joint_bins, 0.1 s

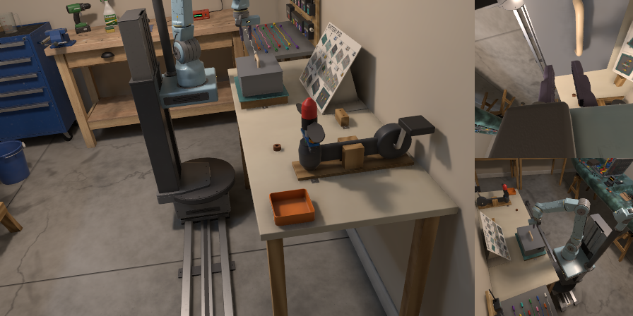R joints 56 3 17 118 -20 71 -148, 333 -225 1094, 0 0 -100, 100 0 0, 24. Torso joints 500. Base. Camera 220 -1947 1539, 1 85 -52, 99 -8 -11

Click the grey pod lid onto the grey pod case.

done
